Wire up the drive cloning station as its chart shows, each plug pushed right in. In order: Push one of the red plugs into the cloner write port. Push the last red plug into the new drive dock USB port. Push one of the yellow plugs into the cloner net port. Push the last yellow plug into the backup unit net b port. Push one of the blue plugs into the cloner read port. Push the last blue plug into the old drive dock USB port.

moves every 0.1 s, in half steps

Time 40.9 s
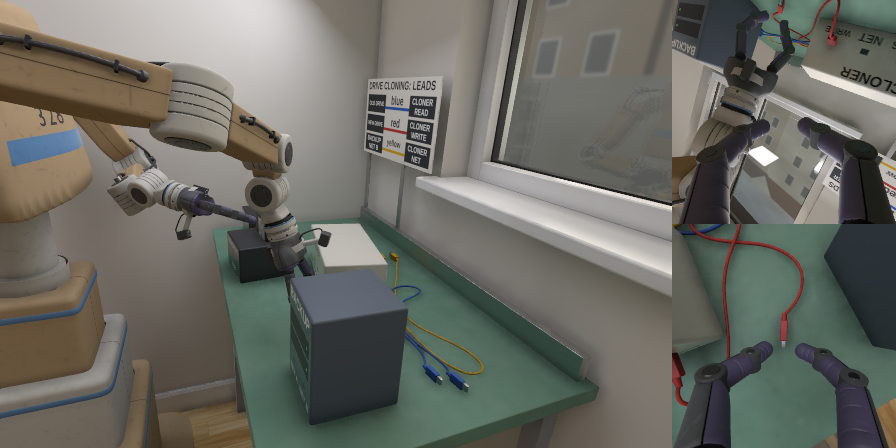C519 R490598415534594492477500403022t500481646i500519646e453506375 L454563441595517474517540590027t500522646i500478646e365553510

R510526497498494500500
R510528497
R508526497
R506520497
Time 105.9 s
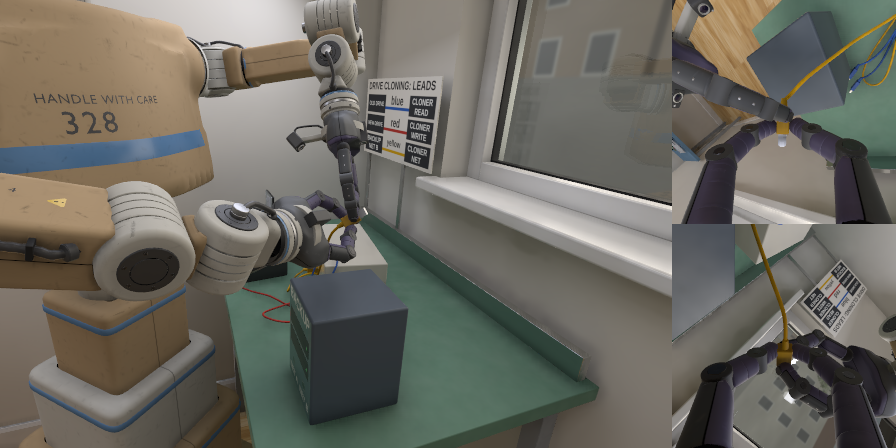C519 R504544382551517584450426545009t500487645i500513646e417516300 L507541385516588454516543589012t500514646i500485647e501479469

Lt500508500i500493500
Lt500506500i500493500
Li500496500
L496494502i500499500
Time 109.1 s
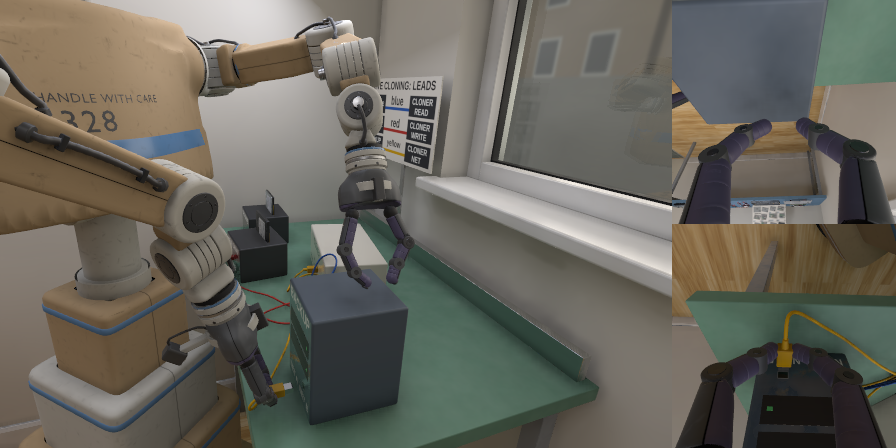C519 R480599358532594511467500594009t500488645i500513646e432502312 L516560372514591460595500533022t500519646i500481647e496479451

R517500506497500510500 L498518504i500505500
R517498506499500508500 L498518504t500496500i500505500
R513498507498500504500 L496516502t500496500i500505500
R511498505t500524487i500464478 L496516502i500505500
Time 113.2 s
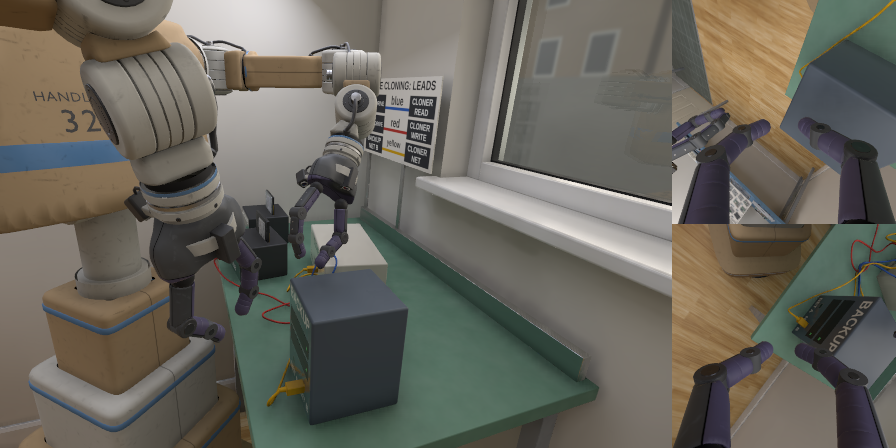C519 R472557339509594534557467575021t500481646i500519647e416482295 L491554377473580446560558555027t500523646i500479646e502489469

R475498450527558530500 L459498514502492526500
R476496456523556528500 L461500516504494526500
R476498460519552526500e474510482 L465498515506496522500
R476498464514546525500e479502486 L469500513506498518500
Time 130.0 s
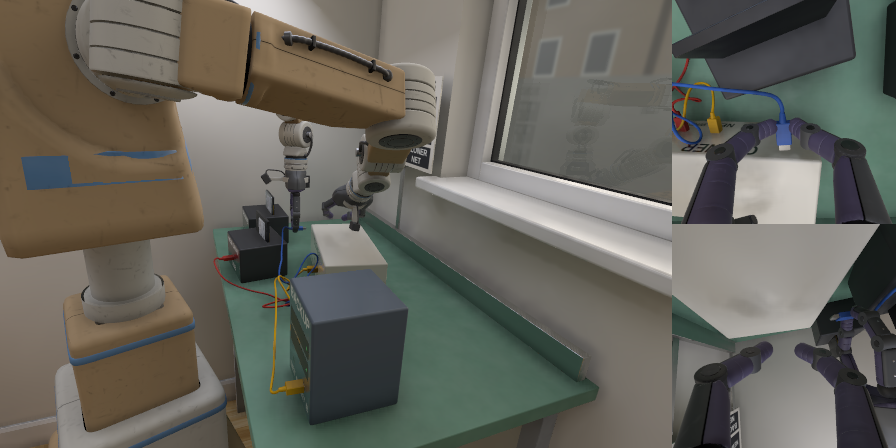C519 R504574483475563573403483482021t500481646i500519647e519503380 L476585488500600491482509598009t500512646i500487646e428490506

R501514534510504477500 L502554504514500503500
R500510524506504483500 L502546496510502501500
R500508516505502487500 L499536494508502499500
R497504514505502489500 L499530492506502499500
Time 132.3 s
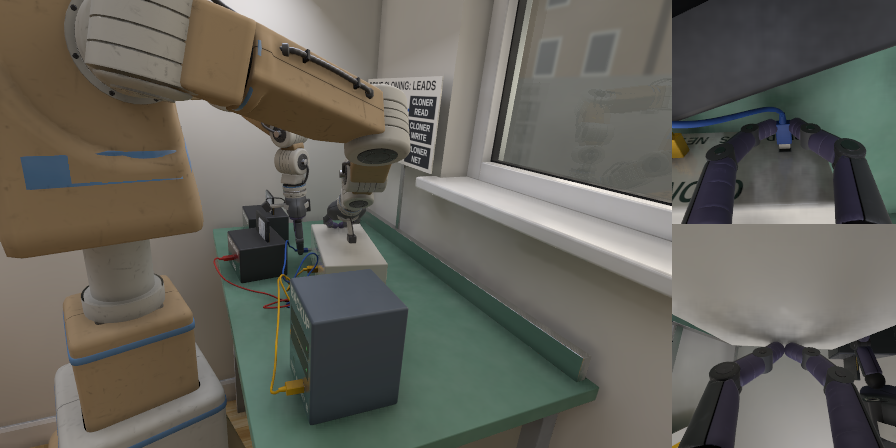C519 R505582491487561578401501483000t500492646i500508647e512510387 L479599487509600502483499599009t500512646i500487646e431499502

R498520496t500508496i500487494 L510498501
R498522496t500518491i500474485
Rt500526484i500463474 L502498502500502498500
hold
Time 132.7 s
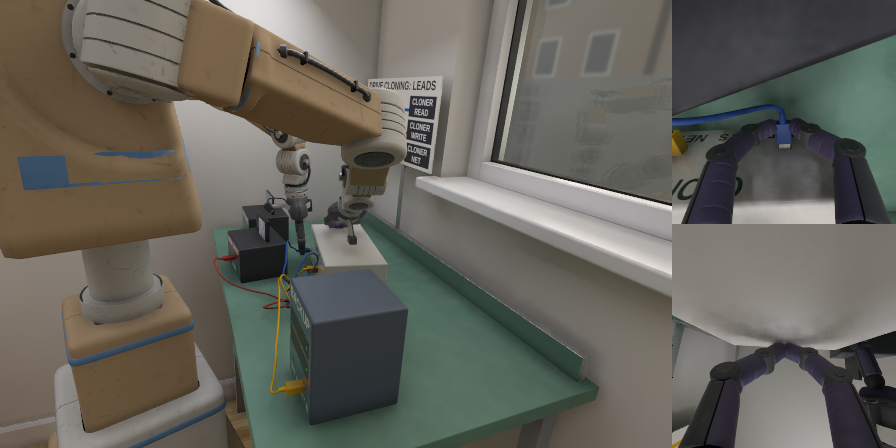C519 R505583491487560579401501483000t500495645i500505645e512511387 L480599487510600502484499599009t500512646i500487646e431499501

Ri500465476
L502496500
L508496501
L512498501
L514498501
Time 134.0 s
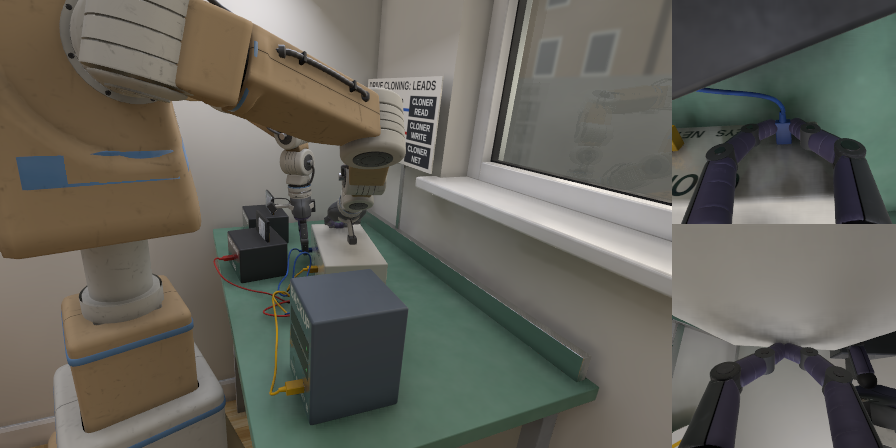C519 R505583491488560579401502483000t500495644i500505645e512511387 L482599488509600502484499599009t500512646i500487646e433500499

hold
L504496500t500477488i500533480
R493514493t500518489i500472481 L498494500t500489495i500516493
R496494496496500502500t500502497i500491494 L496480500498498498500t500501500i500500501
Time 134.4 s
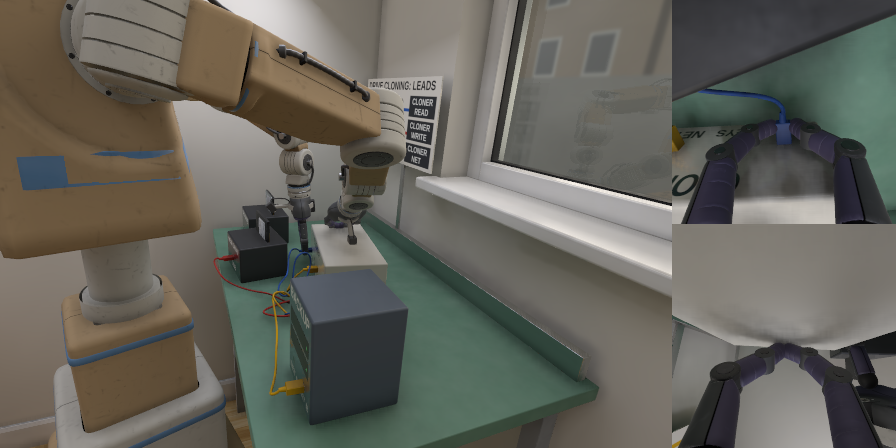C519 R505583491488560579401501483000t500495644i500505645e512511387 L482599488509600502484499599010t500513646i500486646e432500499

R498470498497500506500t500487501i500512500 L494462501496500500500t500503500i500498500
R501450494495500511500t500483501i500517501 L494446499494502501500t500505500i500497500
R502448484491502515500t500486502 L490438497492500501500t500508500i500493499
R507454469484510522500 L486438497492498501500t500507500i500494500
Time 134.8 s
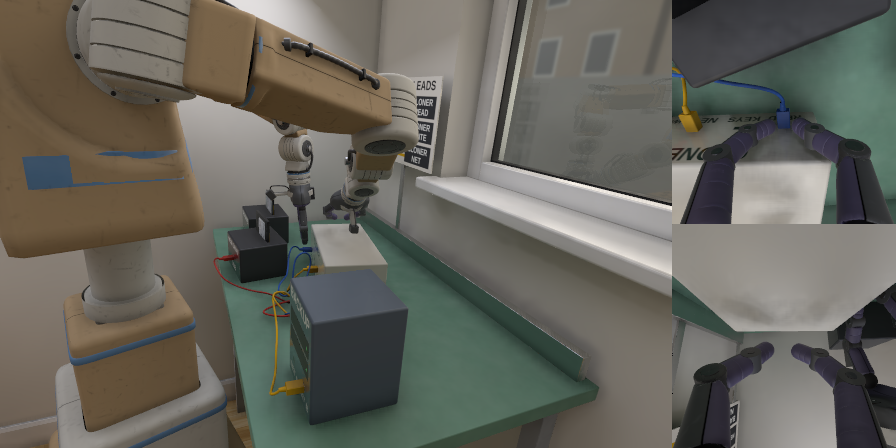C519 R506576490484562577401494484021t500480646i500518646e515505385 L482590488510600498484503599018t500518646i500483646e429493504

R512462457475520529500 L484440500492498501500
R517476444467530533500 L488454501492496501500i500498500
R518488438463538534500 L496468502494494499500
R520496436461544532500e508468495 L500478502498496498500
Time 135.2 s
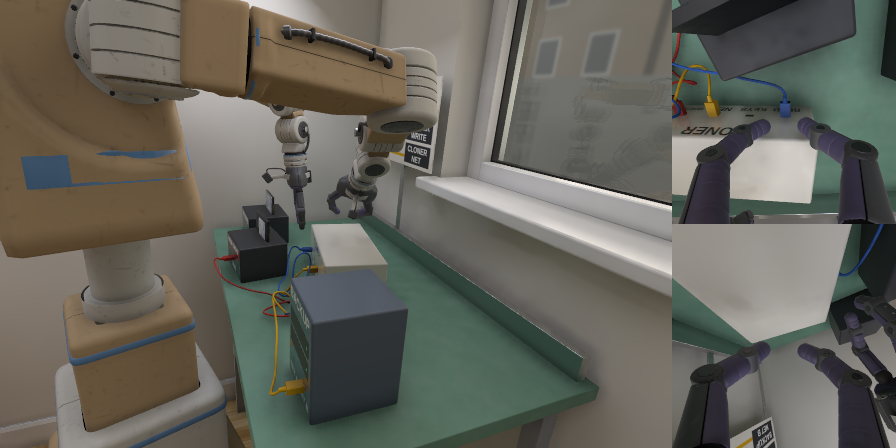C519 R509571479483573566405471508027t500478646i500522646e519498380 L480580488510599493482508598027t500522646i500478646e426488509

R520498434459548530500 L502484504500496498500
R520500434462552528500 L504488504502498498500
R518502434464556526500 L504490504502498498500
R518502436466558523500 L504490502502500496500
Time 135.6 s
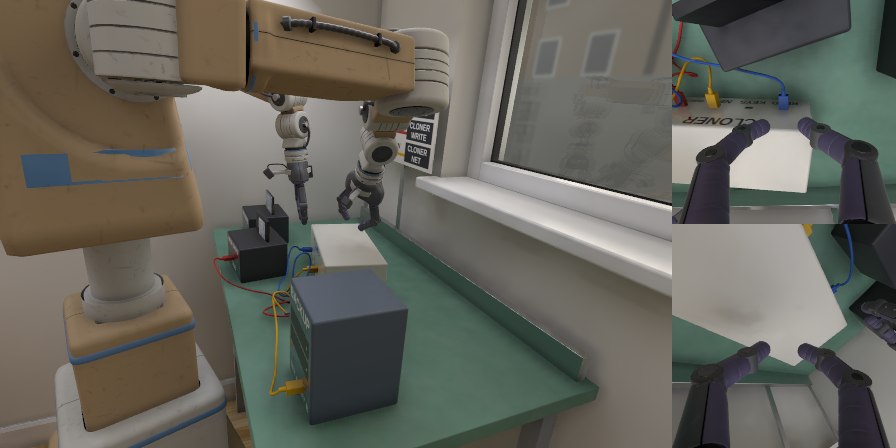C519 R514571465488586549424460552027t500478646i500522646e521493378 L481577489512599494480508598027t500522646i500478646e425486509

R518502438470558521500 L504492504502500496500
R518502438472560519500 L504492504
R516502436474564519500 L506492501502500498500
R516500438477564516500e505494491 L506492501
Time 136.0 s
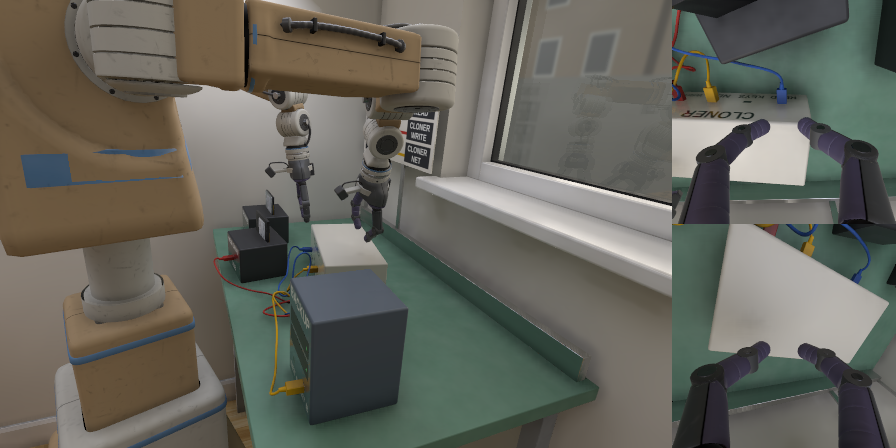C519 R518572452494593535460465585027t500478646i500522646e523492375 L483576490514599495480508598027t500522646i500478646e425486509

R518502440477566514500 L506490501502498498500
R519502442479564514500 L504490502500498496500
R516502440481566514500 L504490502500498496500
R518502440485566511500 L504490502500498498500
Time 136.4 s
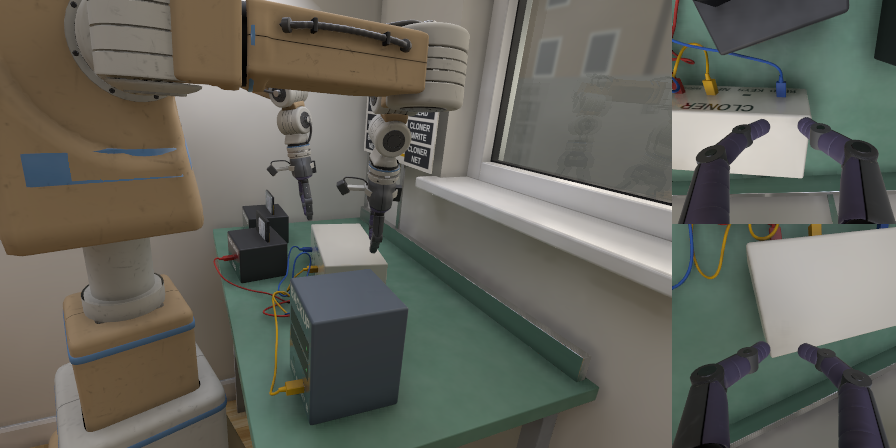C519 R523573439498597523509477597027t500478646i500522646e524492371 L484575491516599495479508597027t500522646i500478646e425485509

R520502438485566509500e508486483 L506488501500496498500
R520502438485562509500e505468485 L506488499e504494498
R519500442485558507500e505472491 L502488500500498498500
R515498448486552503500e503480494 L504488502500498498500
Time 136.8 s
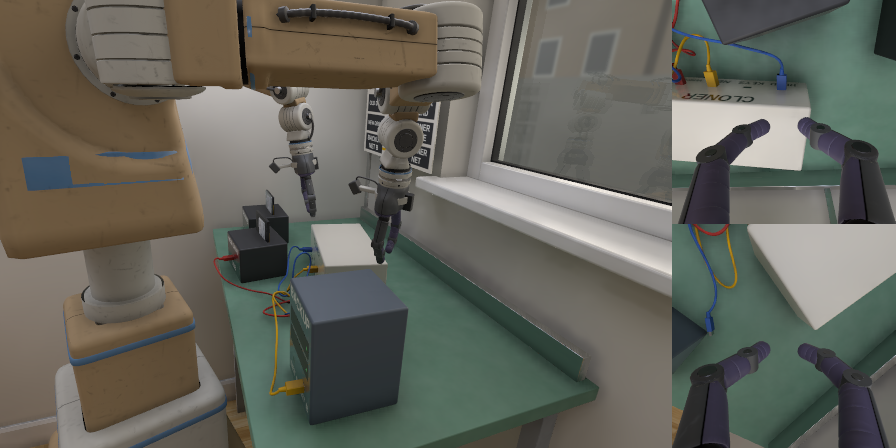C519 R528574426500599513553489584027t500478646i500522646e526488366 L486572491518598496477508597027t500522646i500478646e425484509

R512502453486546501500e502490498 L502494502500498498500
R510498461488536501500e500488500 L502492500
R507498467490528499500e500488502 L500492500
R505498473492522499500e498488504 L500492500
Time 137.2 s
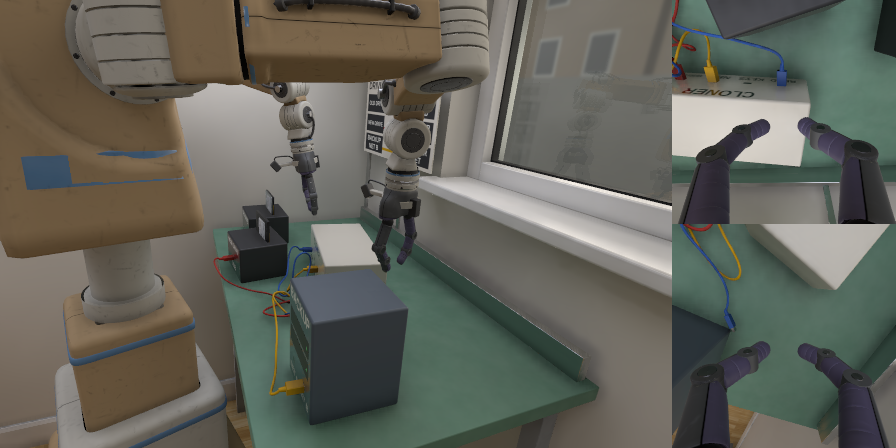C519 R530575417502600505574496567027t500478646i500522646e526485364 L487572492518598496476509597027t500522646i500478646e425483509

R504496480494518499500e500496502
R503496486496514498500e498498504 L498496498
R501498488496510498500e499496506 L498496498
Re497494508 L498494500500500498500
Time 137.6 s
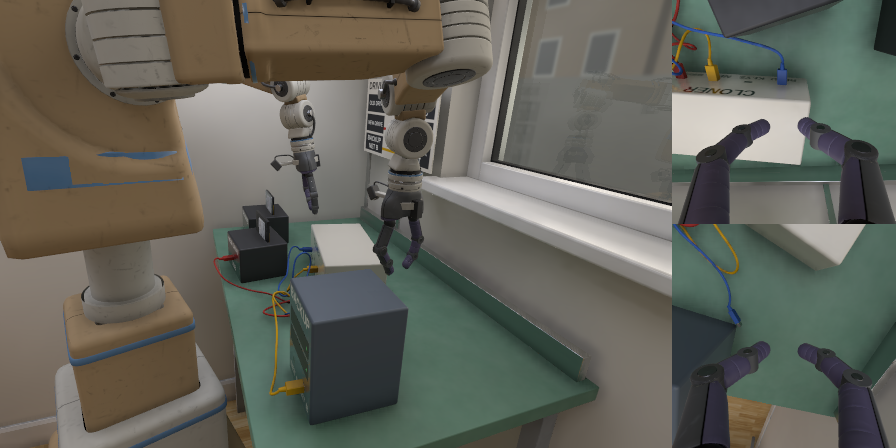C519 R532574414503600501581497558027t500478646i500522646e526483364 L487571492518598496476509597027t500522646i500478646e425483508

R498498496498502500500 L498498500
hold
hold
B499501501
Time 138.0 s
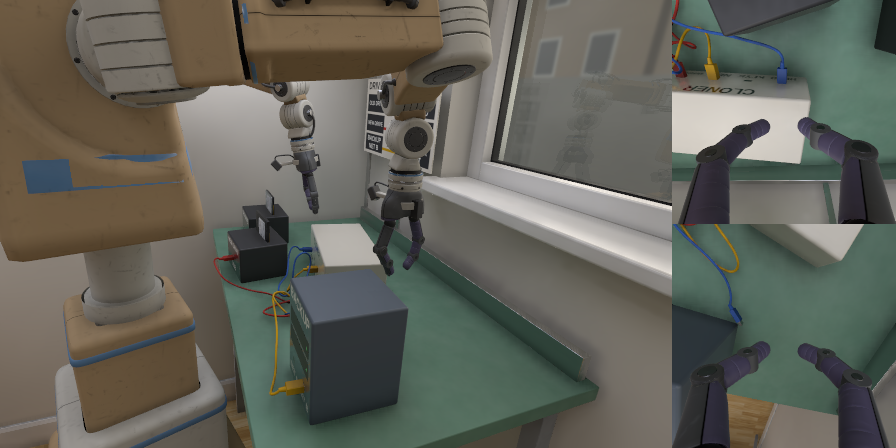C519 R532574413503600500582498558027t500478646i500522646e526483364 L487571492519598496476509597027t500522646i500478646e425483509

B491504505
B478511513
B466516521
B462518523
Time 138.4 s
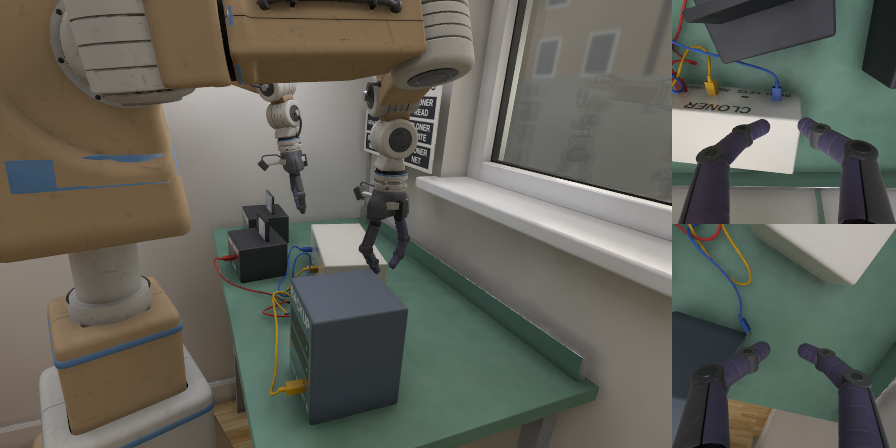C519 R522575416502600500580498561027t500478646i500522646e518483367 L475571493519598496473509596027t500522646i500478646e411483508

B469515519
B481510512
hold
hold
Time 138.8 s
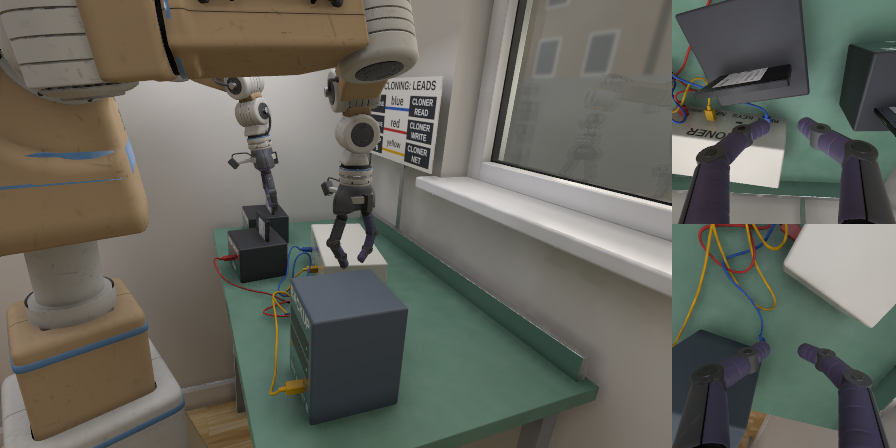C519 R511574419503600500577498564027t500478646i500522646e509483370 L461571494520598497469509595027t500522646i500478646e398484506

hold
hold
hold
hold
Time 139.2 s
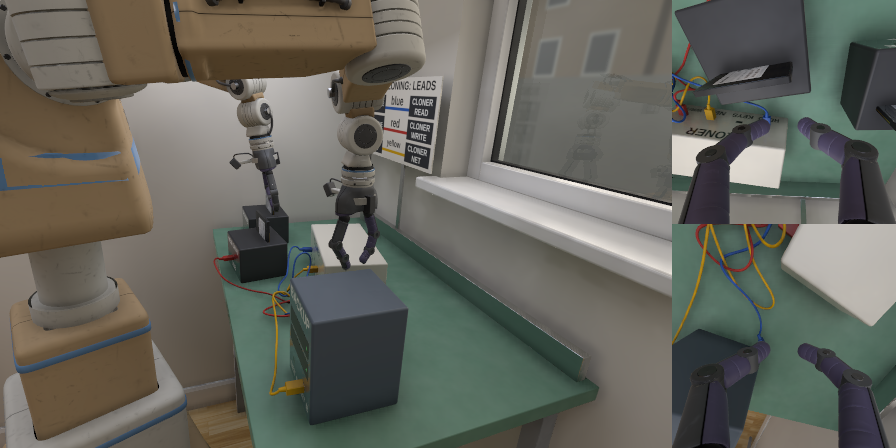C519 R511574418503600500577498563027t500478646i500522646e509483369 L461571493519598497469509595027t500522646i500478646e398483506

hold
hold
hold
R498498496t500501500
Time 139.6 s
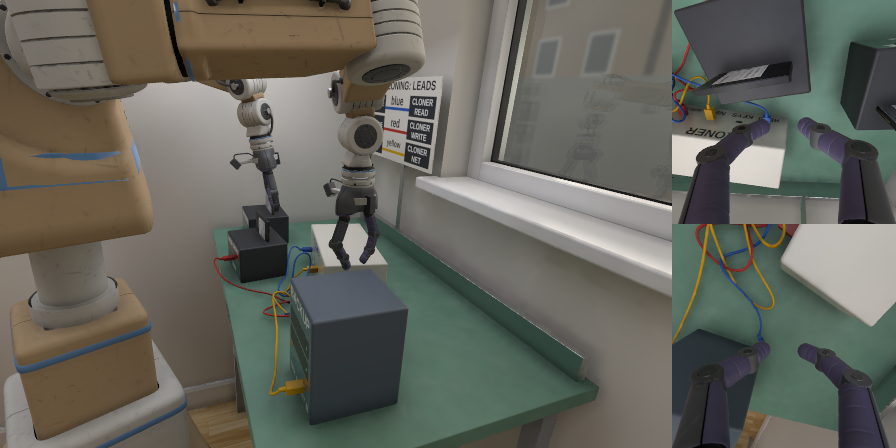C519 R511575418502600500577498563027t500478646i500522646e509483369 L462571493519598497469509595027t500522646i500478646e398483506

R495510490496492498500t500503499i500497499
R494526482492486497500t500508498i500489497
R493540473487486495500t500503499i500496499
R493550465481492492500t500507498i500489497
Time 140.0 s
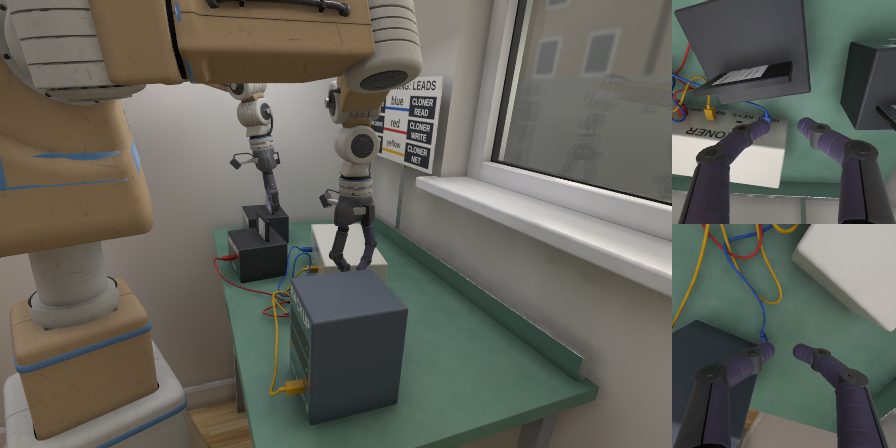C519 R511580415505600495572500569015t500483645i500515645e509486371 L462571493519598497469509595027t500522646i500478646e398483506

R492550459479508488500t500497501i500504502
R494546458480522484500i500504502
R497540464484526483500
R498532474491524485500t500498501
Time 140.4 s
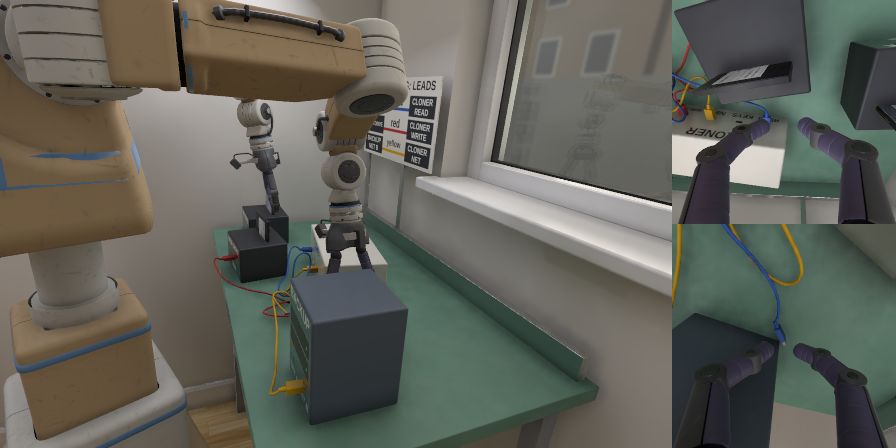C519 R510591406513597480580502560020t500481646i500518646e507493377 L462571493519598497469509595027t500522646i500478646e398483506

R498528484495516490500
R501524488
R501520492
R501516494
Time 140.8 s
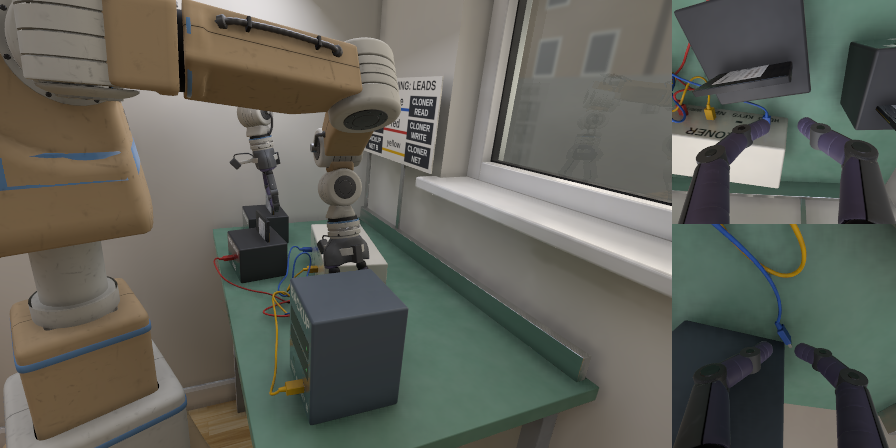C519 R511597404515596477584500554022t500480646i500519646e506498378 L462571493519598497469509595027t500522646i500478646e398483506

R500510498
hold
hold
R498496498
R498498496
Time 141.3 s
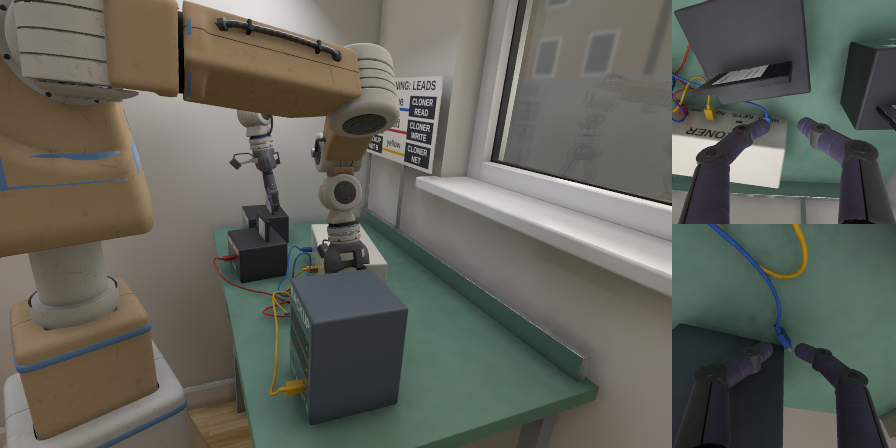C519 R511598404515596477584500555022t500480646i500519646e506499378 L461571493519598497469509595027t500522646i500478646e398483506

R499510492500498500500
R501524488500494500500
R503528488e498514498
R503524492e496512502
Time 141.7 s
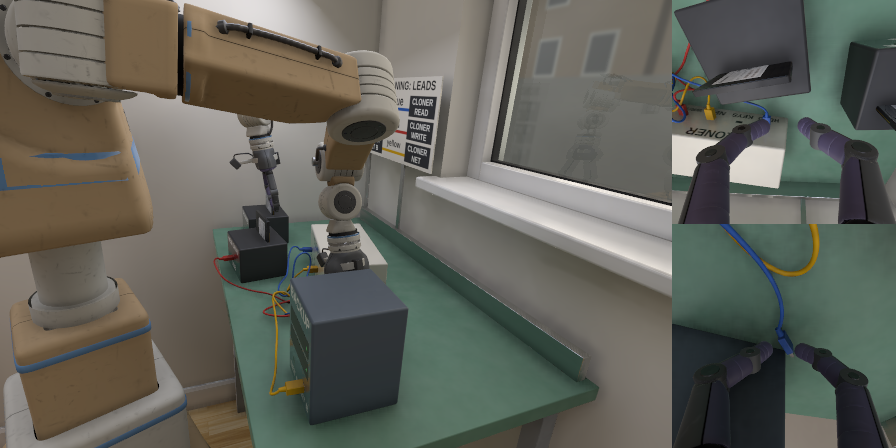C519 R512603402515596477582500557022t500480646i500519646e506501377 L462571493519598497469509595027t500522646i500478646e398483506

R501520494
R501516494
R500508496
hold
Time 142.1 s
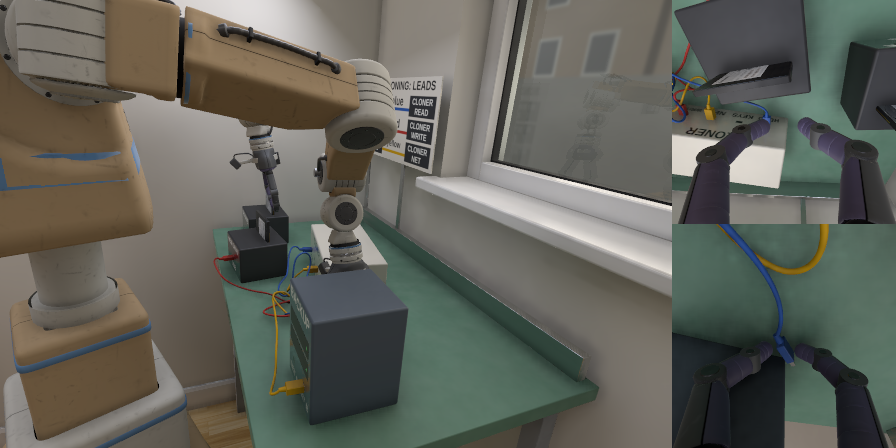C519 R513607401516596477582500557022t500480646i500519646e505503378 L462571493519598497469509595027t500522646i500478646e398483506

hold
hold
hold
R498496500
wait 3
Rt500505500i500495500
hold
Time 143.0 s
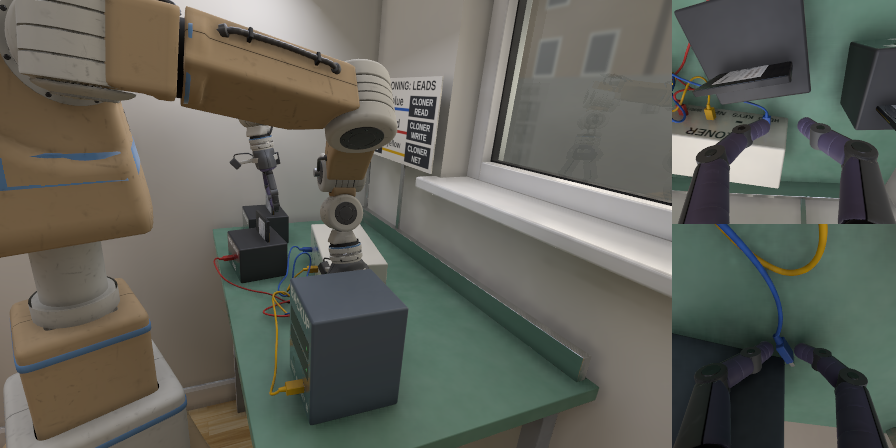C519 R513607401516596477582500557018t500483646i500517647e505503378 L462571493519598497469509595027t500522646i500478646e398483506

Rt500505500
Rt500505500i500495500
Rt500505500i500495500
Rt500505500i500495500
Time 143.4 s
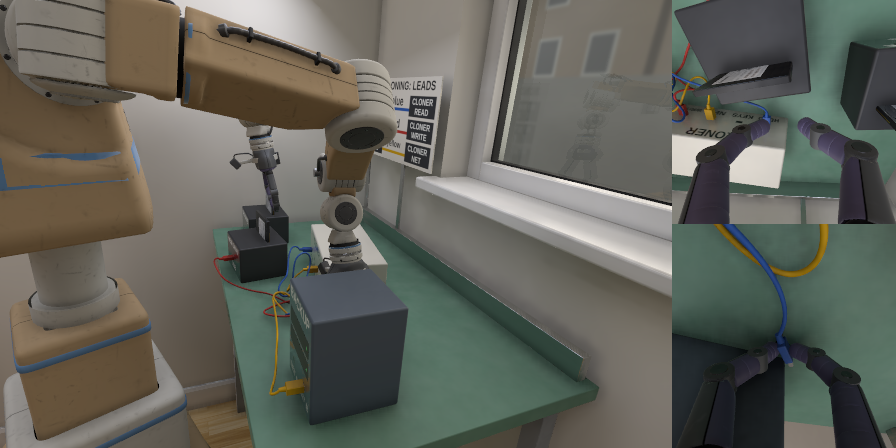C519 R513607401516596477582500557008t500488646i500513647e505503378 L462571493519598497469509595027t500522646i500478646e398483506

Rt500502499i500497499
Rt500507496i500490495
R505496506500494500500t500511494i500483491
R515496515500482500500t500512494i500482491e496506502
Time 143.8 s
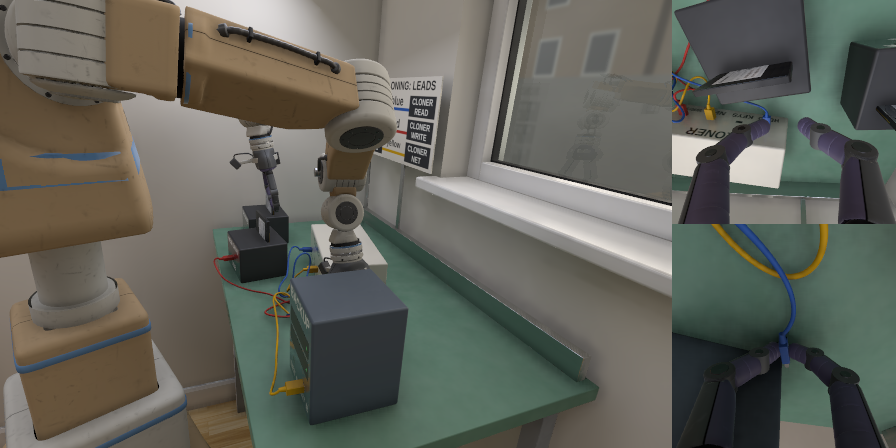C519 R513607401516596478581500558004t500490645i500511646e505503378 L462571493519598497469509595027t500522646i500478646e398483506

R522494520502472500500i500482492e497506506
R524496522500466500500
R524496520500462500500
R518498516502462500500
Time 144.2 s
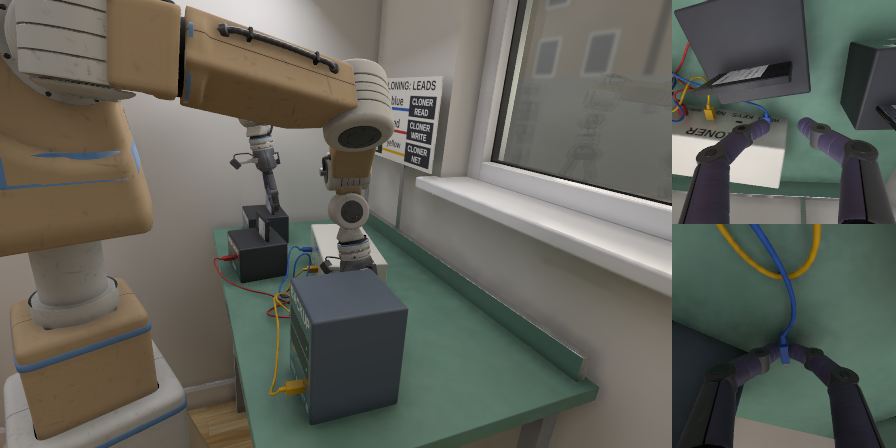C519 R519606407521596483562501578004t500490645i500510646e504503379 L461571494519598497469509595027t500522646i500478646e398483506

R515498513502464498500e503504492
R513498511500468498500e501508494
R509498507500476500500
R505498506500482500500
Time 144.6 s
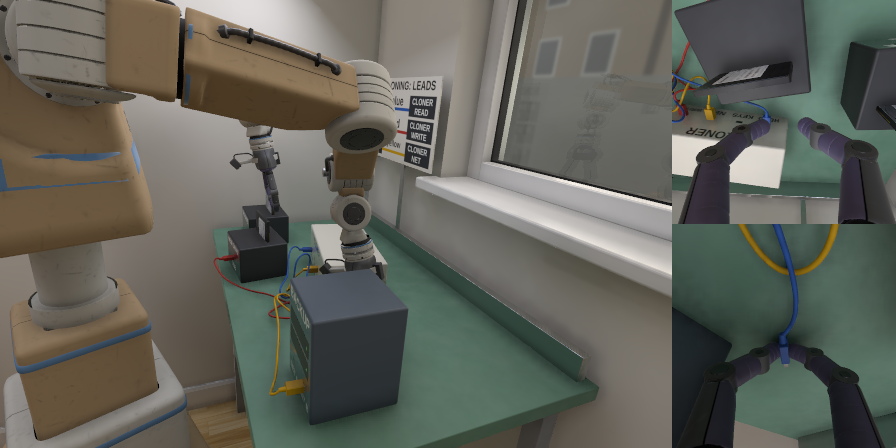C519 R522607409524596488544500590004t500490645i500510646e505504377 L462571493519598497469509595027t500522646i500478646e398483506

R502496504500488500500
R500496502500494500500
hold
hold
Rt500508497i500487494
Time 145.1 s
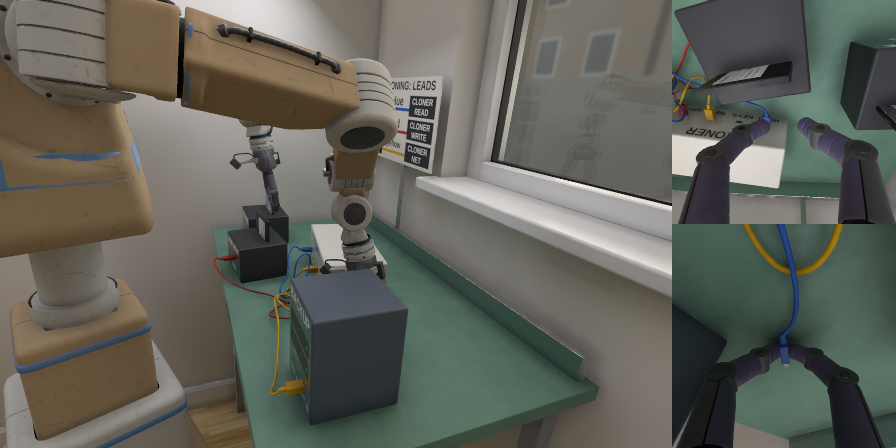C519 R522607410525596489541500591004t500490645i500510646e505503377 L462571493519598497469509595027t500522646i500478646e398483506

Rt500503499i500495498
Rt500499500i500501500
Rt500497500i500503500
Rt500495500i500505500
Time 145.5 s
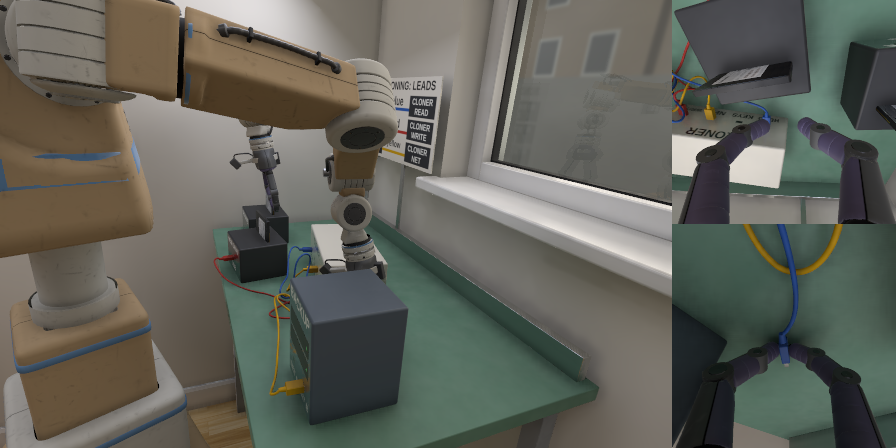C519 R522607410525596489541500591009t500487645i500512646e505503377 L462571493519598497469509595027t500522646i500478646e398483506

Rt500493500i500507500
hold
hold
R500496498502500502500
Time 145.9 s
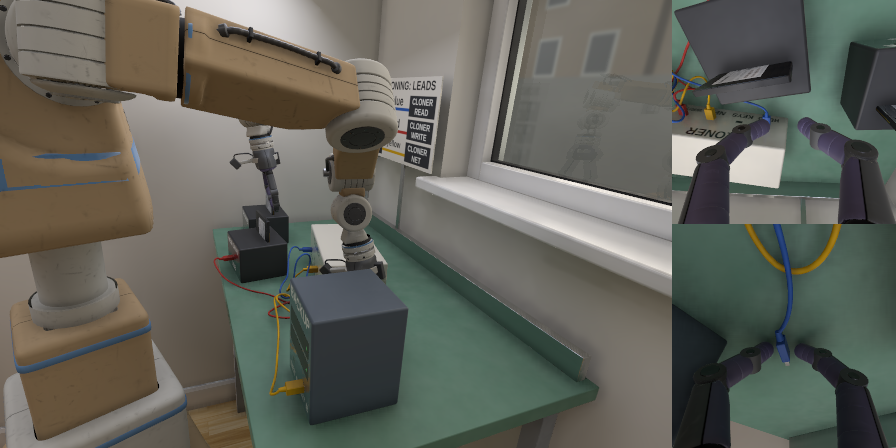C519 R522607410525596489541500591021t500481646i500519646e505503377 L462571493519598497469509595027t500522646i500478646e398483506

R502496496507500511500
R505498493510500523500
R507498493513500531500
R508496495515500531500
